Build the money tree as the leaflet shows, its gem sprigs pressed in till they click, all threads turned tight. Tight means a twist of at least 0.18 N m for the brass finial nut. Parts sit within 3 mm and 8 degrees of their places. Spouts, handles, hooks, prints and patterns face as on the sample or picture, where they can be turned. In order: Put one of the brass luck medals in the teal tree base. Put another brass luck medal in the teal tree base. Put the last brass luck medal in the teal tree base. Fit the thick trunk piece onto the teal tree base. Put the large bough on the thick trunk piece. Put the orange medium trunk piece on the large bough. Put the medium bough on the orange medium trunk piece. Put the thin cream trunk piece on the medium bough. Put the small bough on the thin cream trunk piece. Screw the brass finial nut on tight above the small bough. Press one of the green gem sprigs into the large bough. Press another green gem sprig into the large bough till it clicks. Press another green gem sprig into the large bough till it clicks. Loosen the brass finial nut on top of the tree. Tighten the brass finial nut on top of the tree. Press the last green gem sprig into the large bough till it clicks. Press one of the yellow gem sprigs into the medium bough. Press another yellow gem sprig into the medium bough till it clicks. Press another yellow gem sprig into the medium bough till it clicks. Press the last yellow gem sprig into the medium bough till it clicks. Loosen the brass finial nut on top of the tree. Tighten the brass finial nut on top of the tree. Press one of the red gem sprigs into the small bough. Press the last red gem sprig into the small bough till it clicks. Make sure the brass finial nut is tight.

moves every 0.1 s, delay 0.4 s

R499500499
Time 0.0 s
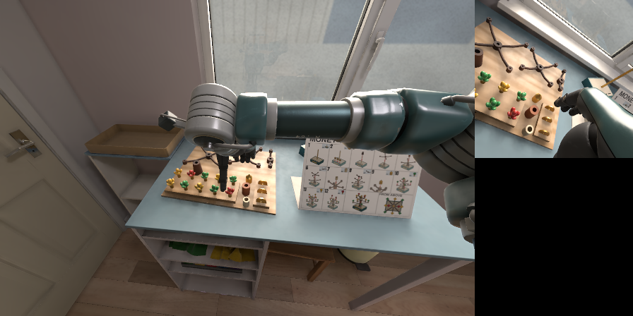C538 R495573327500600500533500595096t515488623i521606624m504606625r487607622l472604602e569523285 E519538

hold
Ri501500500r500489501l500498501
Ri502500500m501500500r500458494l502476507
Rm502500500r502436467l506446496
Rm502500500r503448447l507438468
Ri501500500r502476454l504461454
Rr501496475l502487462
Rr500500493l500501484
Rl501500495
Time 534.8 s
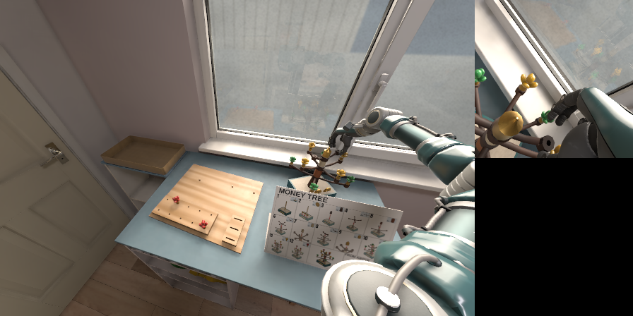C540 R612609394500600501485500599044t515517624i524576625m506576625r490540566l479539559e607556288 E470540

R494484497495484497500
R492486496496484496500
R491487495496484496500
R490488494495483497500
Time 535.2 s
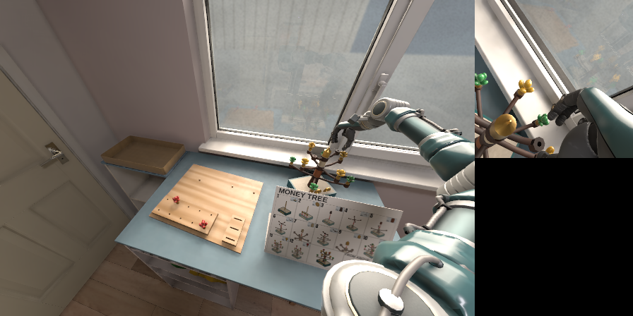C540 R612601394502600499478502597044t515517624i524576625m506576625r490540566l479539559e607556289 E470540

R490490494495483497500
R489492494495484497500
R488492494495484496500
R488492493496484496500
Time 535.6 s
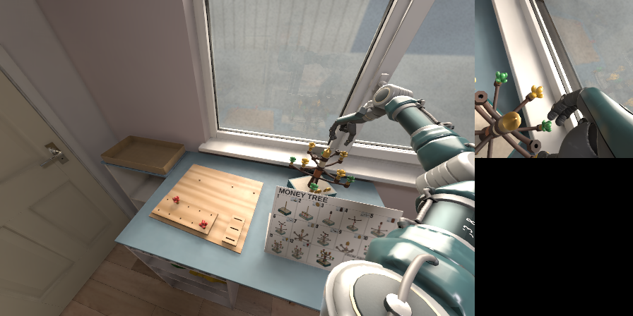C540 R610596393507600494458508590044t515517624i524576625m506576625r490540566l479539559e604558295 E470540

R487493492496484497500
R487494492495484497500
R487496492495484496500e487497513
R486499492496484496500e490497510
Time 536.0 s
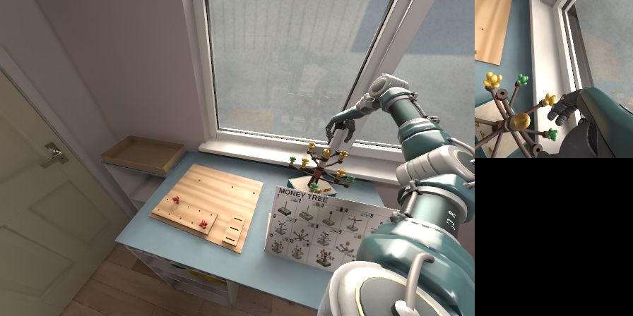C540 R605592391516598490435518574044t515517624i524576625m506576625r490540566l479539559e599559301 E470540

R487504492496483497500e491499510
R489508493496484497500e491501510
R493512495496487497500
R496513496497490498500
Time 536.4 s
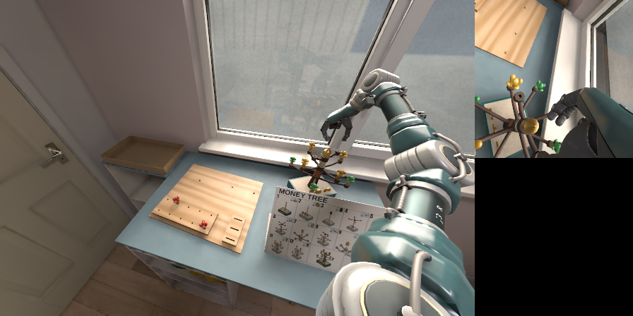C540 R600591388524596488420526554044t515517624i524576625m506576625r490540566l479539559e595559306 E470540

R498508496498494499500
hold
R499499497
hold
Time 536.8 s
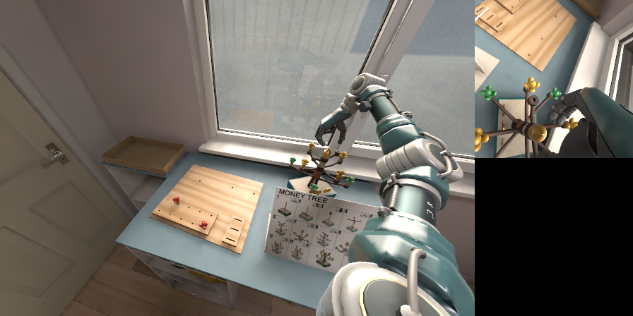C540 R597596387531594489412533534044t515517624i524576625m506576625r490540566l479539559e593560308 E470540

R499501498t500503500i500497500m500497500
R500506498t500504500i500498500m500498500
R500512497t501516497i499492499m500492498r500501498l500500499
R501516497t500501500i500499500m500499500r500501500l500500501
R501518497t501511498i500493499m500494499r500500499l500500499
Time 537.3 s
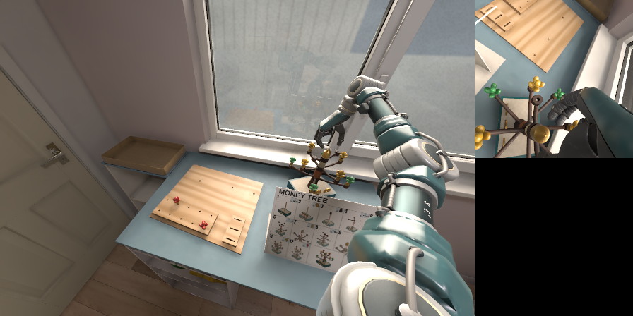C540 R597597386532594489411534530044t515517624i524576625m506576625r490540566l479539559e592560309 E470540

R501517497t500494501i501502500m500502501r500500501l500500501
R500514497
R500507497501500500500
hold
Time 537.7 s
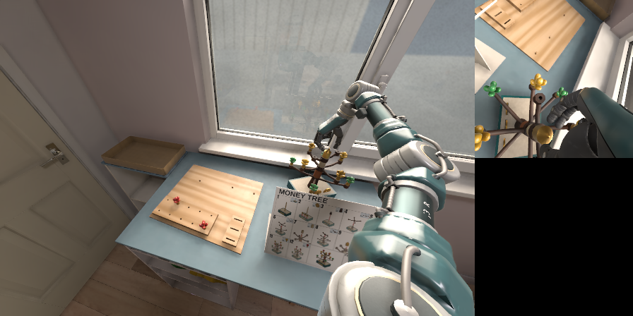C540 R597602386532594489411534530029t515527623i523571625m506571624r490541565l479539559e593562308 E470540

R499499497
hold
Rt500503500i500498500m500497500
R499500499t500508500i500493500m500492500
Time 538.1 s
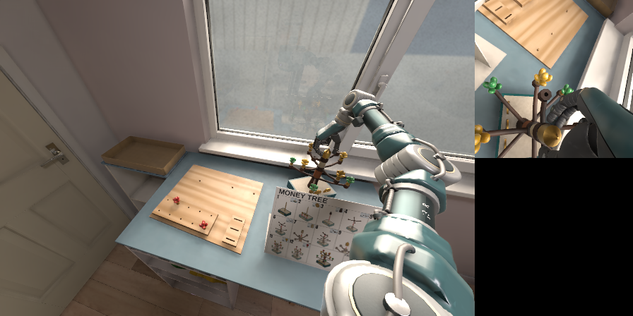C540 R598608386532594489411534531035t515522624i524572625m506572625r490540566l478539560e593563307 E470540

R498500500500501500500t500511500i500489500m500489500
R498499499500503500500t500504499i499499500m500498499
R499499498500504500500t501520494i498494498m500493496r500500498l501500498
R500499498500508500500t504537484i497487495m499486492r500500497
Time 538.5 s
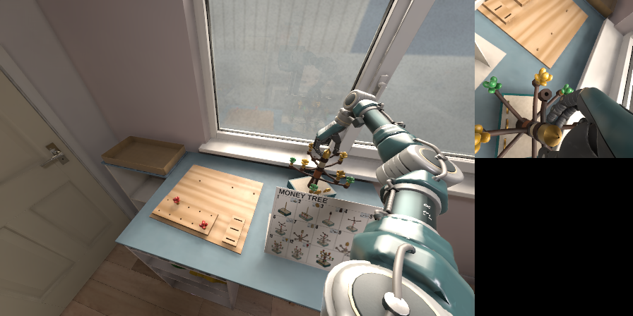C540 R598608386532594489411534531034t515523624i524572625m506571625r490540566l478539560e594563307 E470540

R499499498501515499500t505542479i498481493m499481491l501500497
R499499499501527499500t505541480r500500497l501500497
R500499500501537499500t505542479i498480493m500478490r500500497
R500499500500542499500l500500498
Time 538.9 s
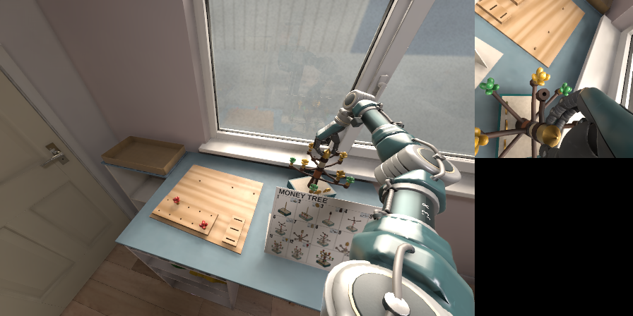C540 R598608387531594488412534534026t515526624i523567625m506567625r490540566l479539560e593563308 E470540

R500499500500543499500r500500497l500500498
R500499500500543499500
R500499499500541499500i497482494r500501497l500501498
R500500499500536499500
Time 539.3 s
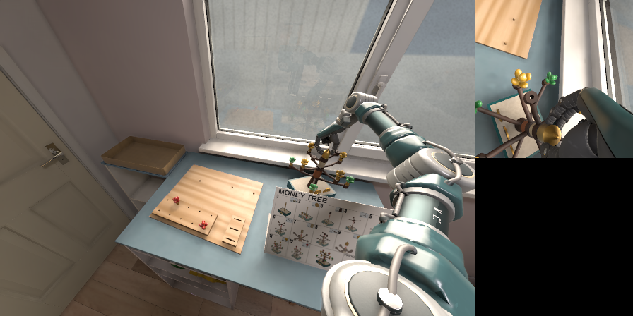C540 R597608387522594476436533569024t515528624i524566624m506568625r490540561l479539556e597562304 E470540

R500501499499531499500
R501502499499529499500t509541480i498483494m499478490r499501498l500501498
R501503499499528499500
R501504499499528499500t511540481i497485495m498479491
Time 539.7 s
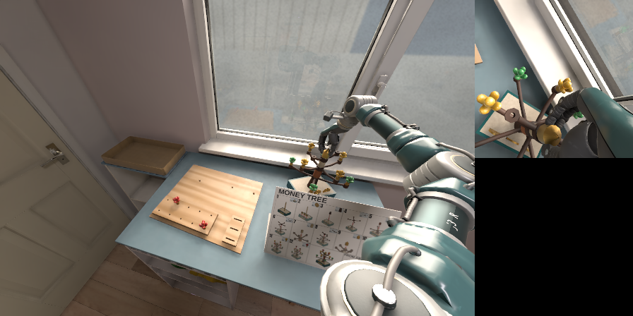C540 R597608387503594467488533594024t512528624i524565624m507568625r490541558l479540553e601561299 E470540

R500504499498528499500t511539482r500502499l500501499
R500504498498528500500t512538482i497486495
R501505498498528500500m500480492
R501504498498528500500
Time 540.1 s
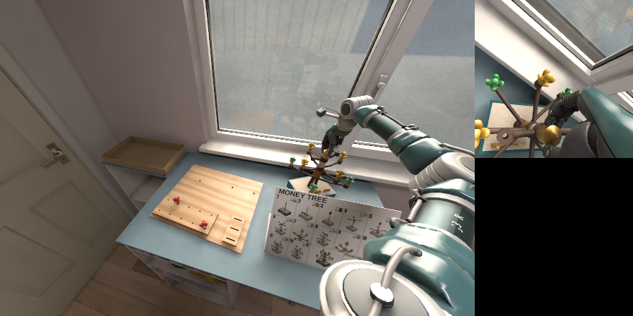C540 R598609388490595469528532590023t511528624i525564624m508568625r490542556l478541551e603560297 E470540

R500504498498527499500
R499504498499521499500
R499504498499514500500t514539482
R499504498498510501500
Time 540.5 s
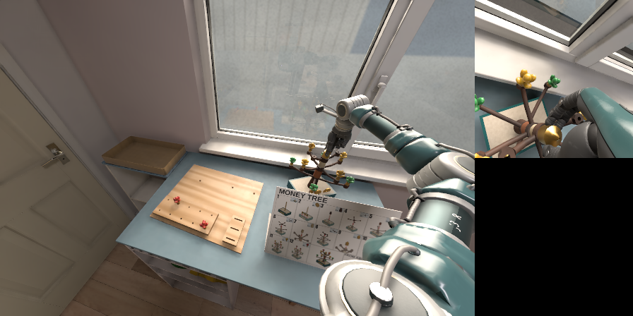C540 R598609388479594475559533574023t511528624i524564624m506567625r490543556l478542551e602560298 E470540

R499504498498510500500
R499504498498510500500
R499500499500500500500t516538482i497487495
hold
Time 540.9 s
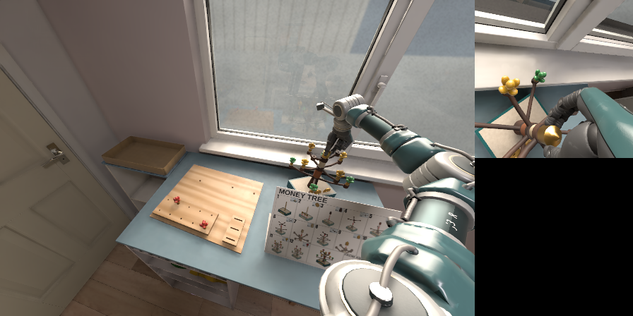C540 R598609388473595483578532553023t509528623i524564624m508568625r490543556l478542551e602561299 E470540

hold
hold
Rt516538482i497486495m497479491
Rt515534486i497487496m498481492
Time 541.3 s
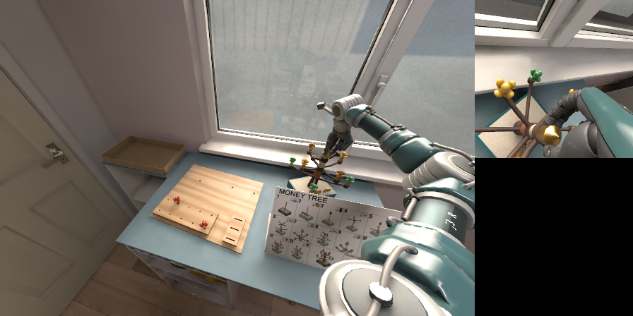C540 R598609387472595486582532548023t511528624i524564624m508568625r490543556l478542551e601561299 E470540

R500500500t508517495i499494498m499491497
R500499499t499500500i501500500m501500500
Rt499499500i501501500m501502500
R499498499t500499500i500502500m501503500
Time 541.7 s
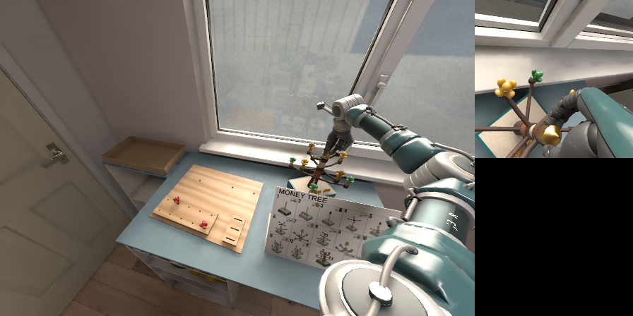C540 R598609388472595486582532548023t511528624i524564624m506568625r490543556l478542551e602561299 E470540

R499496499t501499500i500503500m501504500
R499494498t501498499i500504500m501504500
R499493497t503490500i500510501m500509500r500498504l500498504
R500493497t504491500m499507500r500499503l500499503
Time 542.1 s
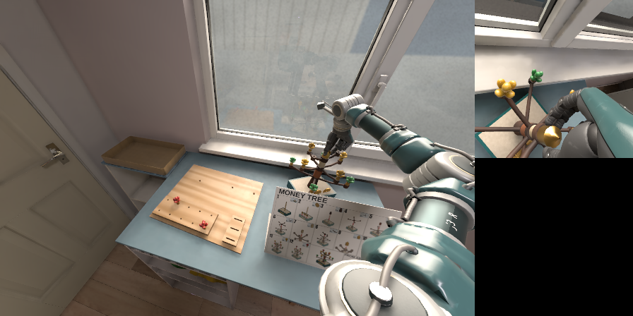C540 R598609387471595485582532548027t510525624i524565625m507568625r490543556l478542551e601561299 E470540

R500486498t503494501m499504500r500498507l501498506
R499477498t502499500m499500500r500499504l501499503
R498476498r500500504l500500502
R498482498i499501500r500500502l500500502
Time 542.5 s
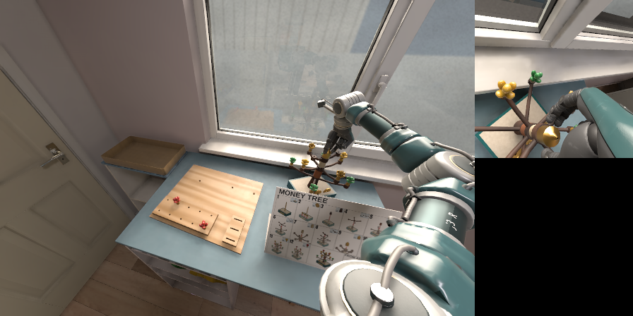C540 R598606387471595485582532547040t512519624i524573625m508576625r490542558l478541552e601561299 E470540

R499489498r500500502
R500495498r500500502
Rr500500502l501500502
Rr500499501
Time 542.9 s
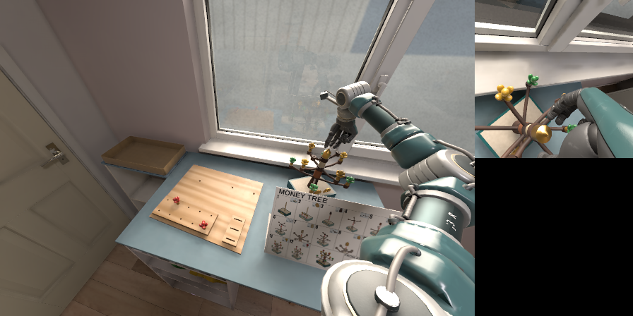C540 R598599387471595485582532548046t514516624i524577626m507578625r490541562l478539556e600561300 E470540

Rr500499501
Rt500498501i500502501m500498499
Rt500491502i498510502m499486492
Rt500481501i495520500m498474477
Rt501476499i495524498m499470460
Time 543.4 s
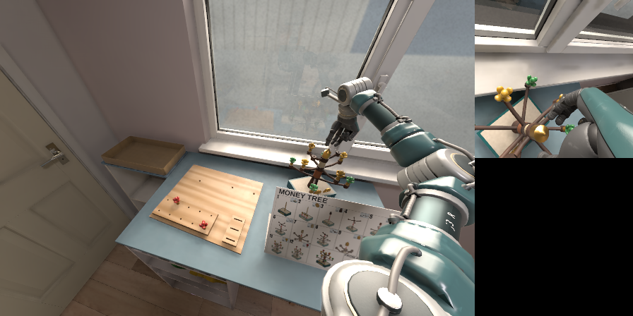C540 R598596387471595485582532547046t515516624i523577626m506577625r490540566l479539559e600561300 E470540

Rt501480497i494518496m501481458
Rm501492476
Rm501497491
Ri499501500m500500496
hold
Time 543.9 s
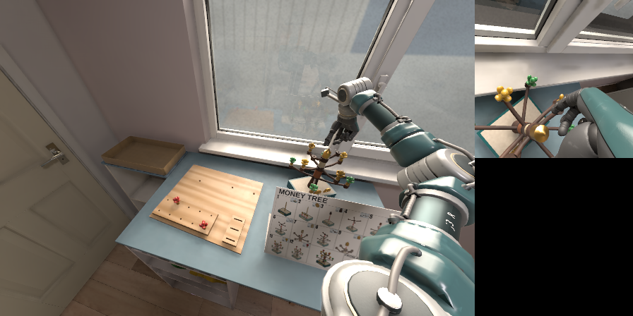C540 R598596387471595485582532547060t515499625i519596626m505551602r490540566l479539559e600561300 E470540

hold
hold
hold
R493491496501497500500t500511502i500495502
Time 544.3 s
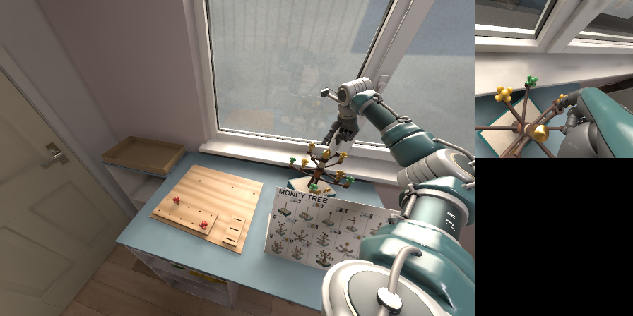C540 R598596387471595485582532547071t515488623i516606623m506543577r490540566l479539559e600561300 E470540

R484485493501493500500t500517502i500489502
R471489487502490500500t500516501i500489501
R459497482503487500500t500512500i500488500
R453505480503484499500t500510500i500490500
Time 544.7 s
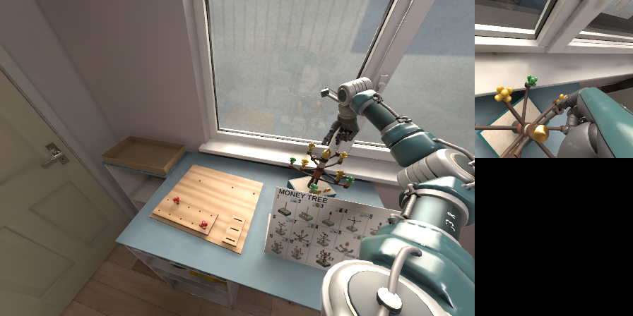C540 R598596387472595485582532548072t515488623i515606624m506544574r490540566l479539559e600561300 E470540

R450510479503483500500i500488500
R450514480504483500500t500508500i500488500
R452516480504482500500t500504500i500496500
R454516481503482500500i500496500
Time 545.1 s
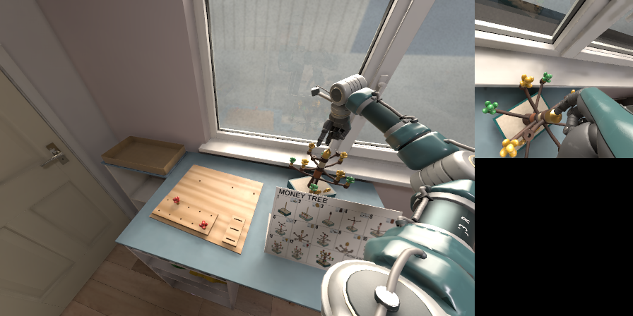C540 R584593382475596484573529562046t515506624i515591625m506544574r490540566l479539559e603559296 E470540

R455516481503482500500t500502500
R456517482503482500500t500505499i500492499
R457517482504482500500t500501500i500499500
R458517482504482500500t500506499i500493499
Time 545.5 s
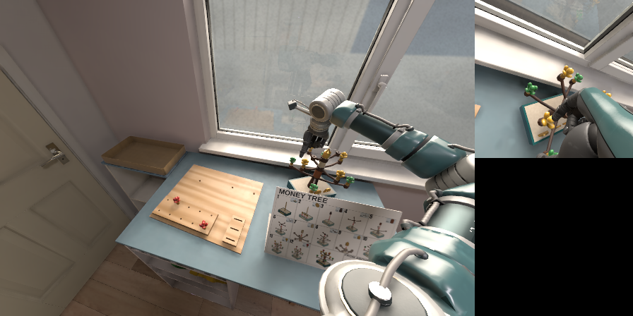C540 R566599375480597483556525579033t515514625i515579626m506544574r490540566l479539559e605557292 E470540

R458517482504482500500t500499500i500502500
R458517482503482500500
R459517482503482500500
R459518482504482500500
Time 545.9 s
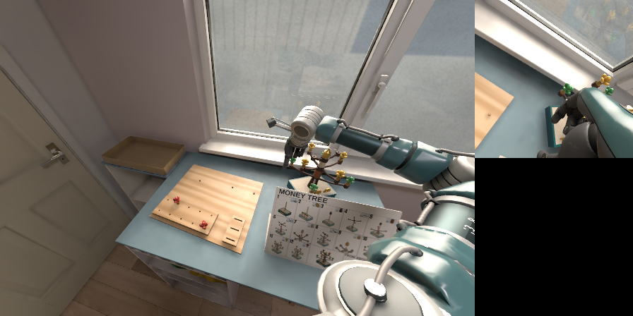C540 R545607366487598484530519593027t515517624i516576625m506544574r490540566l479539559e605557293 E470540

R459518482504482499500
R459518482504482499500
R459518482504482500500e486512515
R459519482503482500500
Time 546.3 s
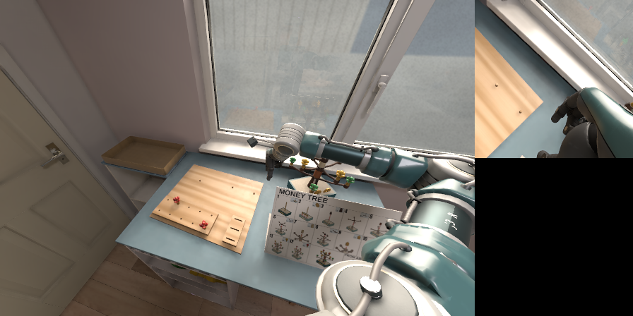C540 R527615359491599486504514599028t515517624i516577625m506544574r490540566l479539559e602561297 E470540

R458519481503482500500
R458520481504482499500
R458521481504482499500
R457522480504482500500
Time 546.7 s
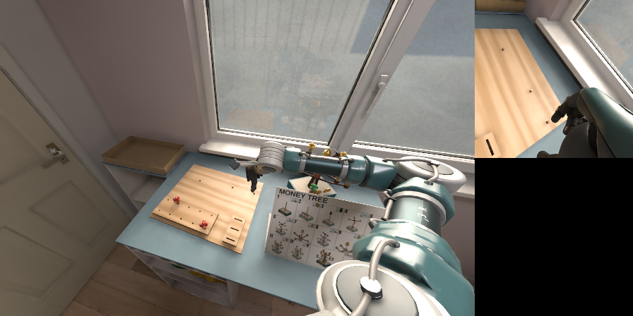C540 R510623352496599490477508597028t515517624i516577625m506544574r490540566l479539559e597567304 E470540

R456523480504482500500
R456525480504483499500e470522514
R456525481504483500500
R457527481503483500500
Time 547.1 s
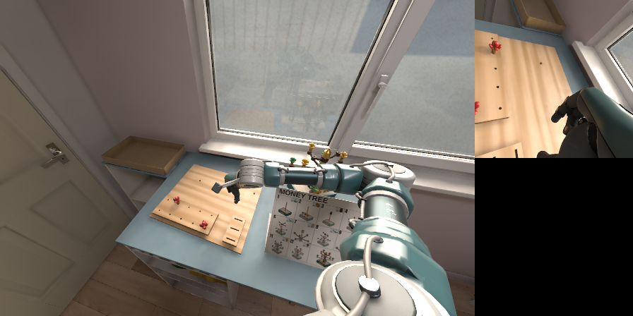C540 R491632345500600495451504587028t515517624i516577625m506544574r490540566l479539559e587577312 E470540

R461530481503485500500
R473527486503489500500
R485522492502493500500
R494512496
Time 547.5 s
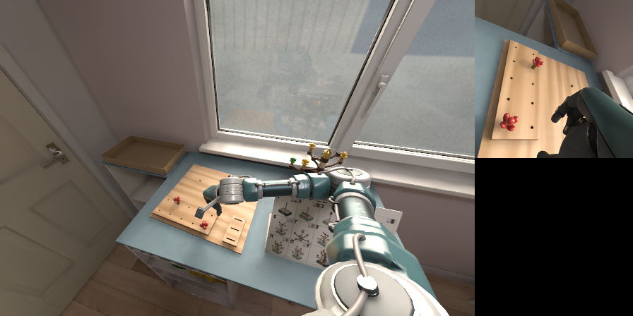C540 R473643337501600501430500572028t515517624i516577625m506544574r490540566l479539559e574587318 E470540

R499504497500499500500
hold
R500499499
hold
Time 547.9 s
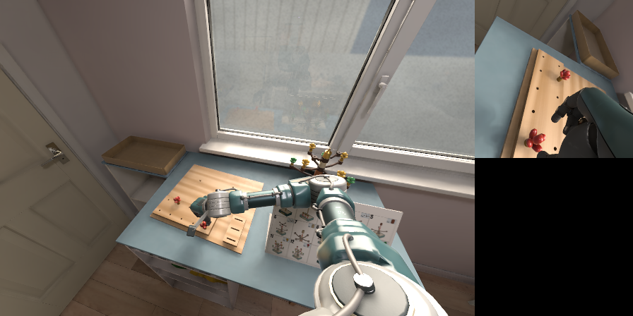C540 R462654333501600504421498561028t515517624i516577625m506544574r490540566l479539559e565596319 E470540

hold
hold
R500500500
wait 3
R500506497t500505500i500496500
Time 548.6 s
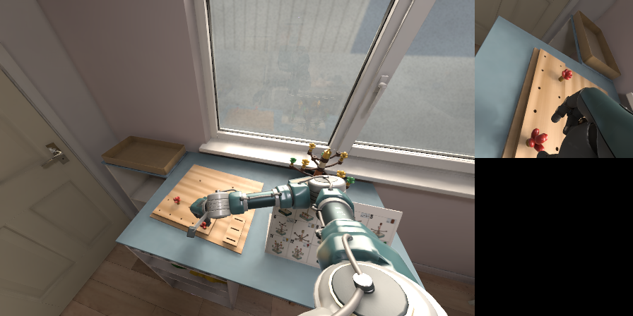C540 R462655333501600504420498560028t515517624i516577625m506544574r490540566l479539559e564596319 E470540

R500514497500499501500
R500518497
R500518497501499501500t499504500i499496500
R500514497i499496500
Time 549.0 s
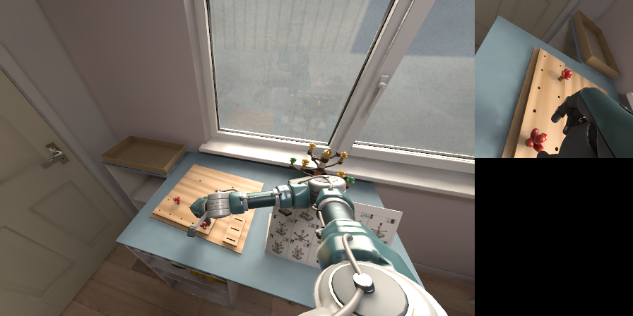C540 R462655333501600504420498560028t515517624i516577625m506544574r490540566l479539559e564596319 E470540

R500509498t500503500
R499504499t500504500i500496500
R499502499i500496500
Rt500504500i500496500
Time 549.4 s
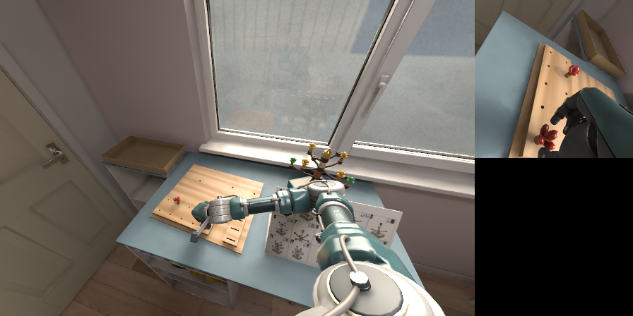C540 R462663333500600505420497559021t515522624i515572625m506544574r490540566l479539559e564599317 E470540

R500500498t500504500i500496500
Rt500504500i500495500e500496502
Rt500502499i500497499
Rt501505498i501494498m500500498r500500498l500500498
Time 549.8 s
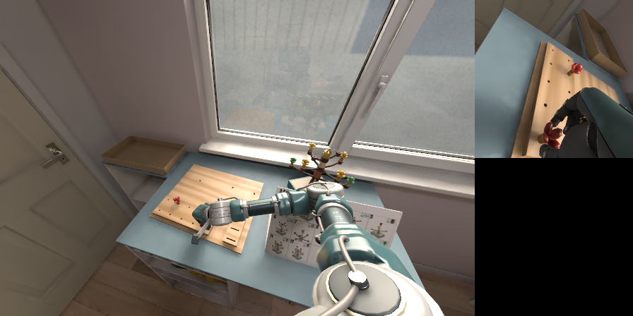C540 R462665333499600505420497559015t515526624i515568625m506544574r490540566l479539559e564600316 E470540

R500498499t501506498i501494498m501500497r500500497
R500490499t501507499l501500497
R501480500500501500500t500507499i500494499m500500497r500500497
R511471504500505500500m500500497r500500497l501501498
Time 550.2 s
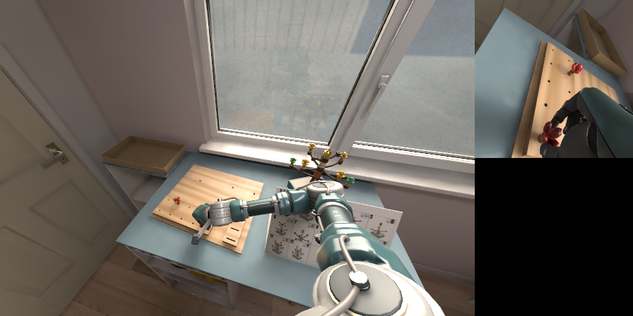C540 R462665333499600505420497559012t515528624i515566626m506544574r490540566l479539559e564600317 E470540

R523465509500509500500t501508498i501492498m500500497l500500498
R533464513500512500500i501491498m500500497r500500497l500500498
R540467515500514500500t501509498m500500497l500500498
R543470517500515500500t500511497i501489497m500500497r500501497l500501498
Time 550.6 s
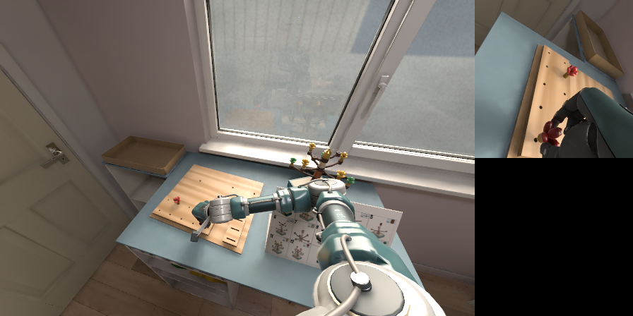C540 R463659333500600505420497560011t515529624i515566625m506544570r490540562l479539556e565598318 E470540

R543471517499515499500t500512497i502487497m500500497l500501498
R543472517499516499500t500513496i502487496m500500497r500501498l500501498
R543472518500517500500t501511497i502489497m500501498
R544473518500517500500t501507498i501493498r499501499l500501499
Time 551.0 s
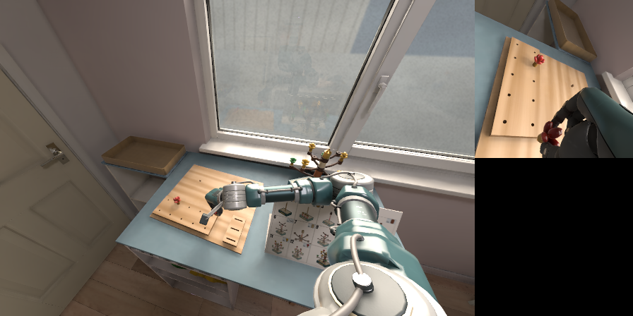C540 R476646339500600505431497572010t515529624i515565625m507544567r490540560l479540554e576589316 E470540

R545474518500517500500
R545474518500517500500r499502499
R545474518500518499500
R545475518499518499500
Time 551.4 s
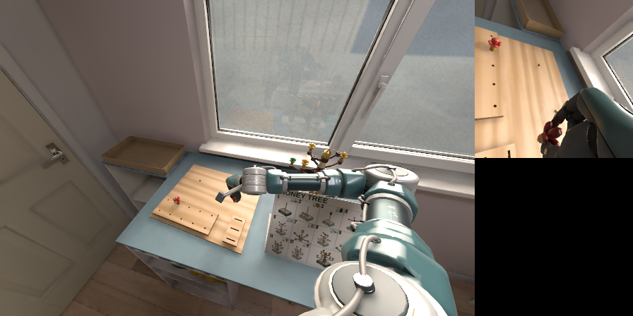C540 R495634347501600504451497587010t515529624i515565625m507544563r490541557l478541552e589578310 E470540

R545475518499518500500
R545475518500518500500
R546475518500518499500
R546476518500517499500
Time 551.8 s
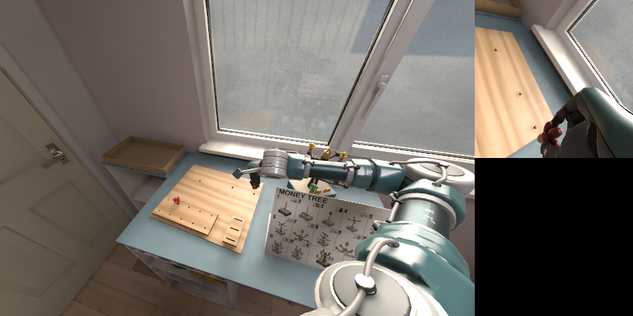C540 R518622356502600503478498598011t515529624i515565625m507545563r490543556l478542551e599566301 E470540

R546476518500517500500
R546477518500517500500e508494488
R546477518500516499500
R546478518500515499500
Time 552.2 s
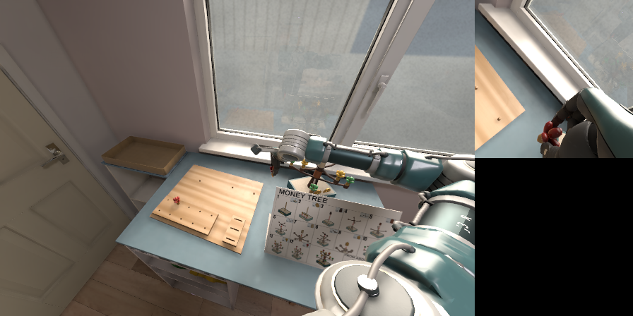C540 R538611365502600501505499600011t515529624i515565625m507545563r490543556l478542551e605558294 E470540

R547479518500515500500
R548481519500515500500
R546486517500513499500
R534497513500510499500
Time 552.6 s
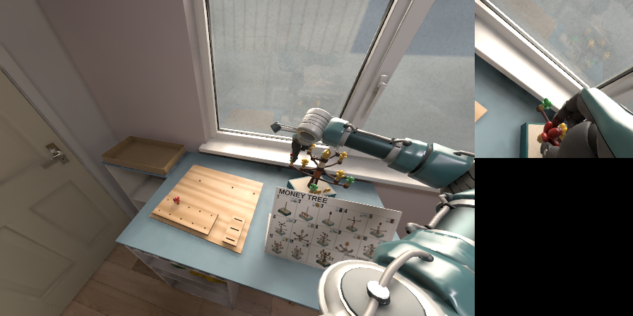C540 R558601373502600500529499596011t515529624i515565625m507545563r490543556l478542551e607555289 E470540

R521507507501507499500t501510498i502490498
R509507502t500508498i501492498
Rt500507499i501493499
Ri501493498
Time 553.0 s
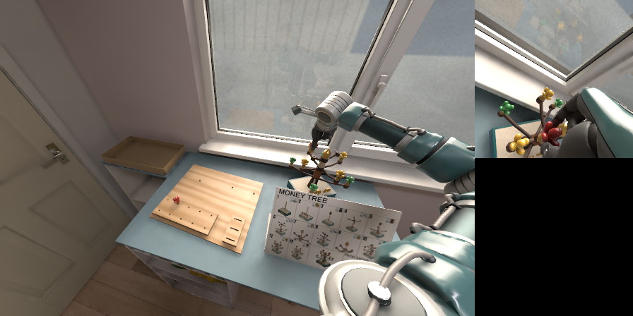C540 R579595381501600499548500587011t515529624i515565625m507545563r490543556l478542551e608554287 E470540

hold
Rt501507498
hold
hold
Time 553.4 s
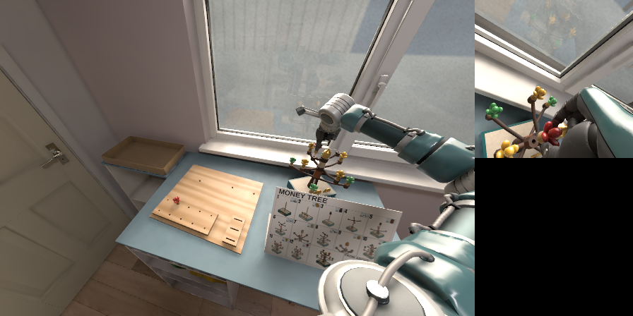C540 R582597383502600499552499585011t515529624i515565625m507545563r490543556l478542551e608554287 E470540

hold
R498499498
hold
hold
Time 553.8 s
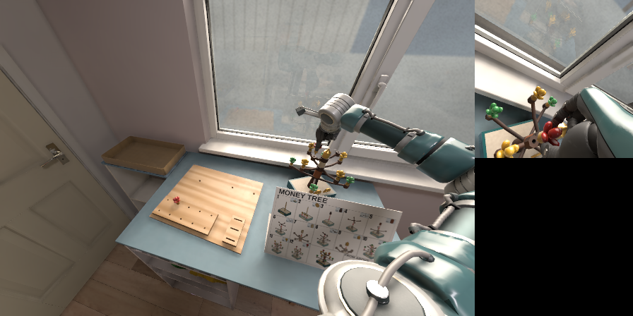C540 R582597383502600499552499585011t515529624i515565625m507545563r490543556l478542551e608554287 E470540

hold
R501501497501504502500
R501503496503508503500
R500504497
R500503498501502501500
